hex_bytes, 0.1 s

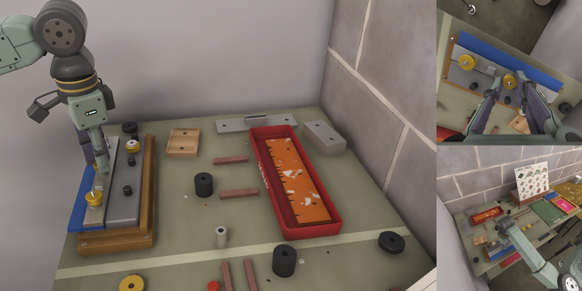R -232 401 519, 0 100 0, -55 0 84, 26. Base. Camera 484, -2 59 81, 100 3 0

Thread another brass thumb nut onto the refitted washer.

8008008008017FE81BDF9800800800
